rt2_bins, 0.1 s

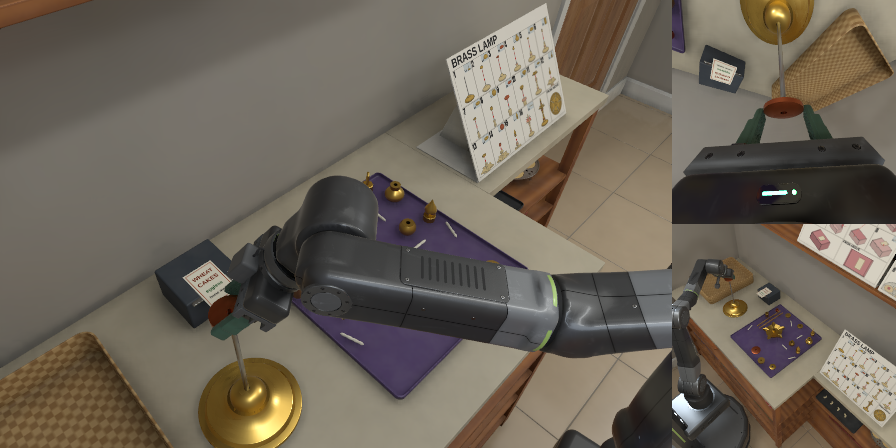R 607 271 277, 52 33 -79, -54 84 0, 55. Base. Camera 265 489 835, 43 -54 -72, -78 -63 1

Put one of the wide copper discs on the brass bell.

0 128 128 121 128 128 128 151 128 128 128
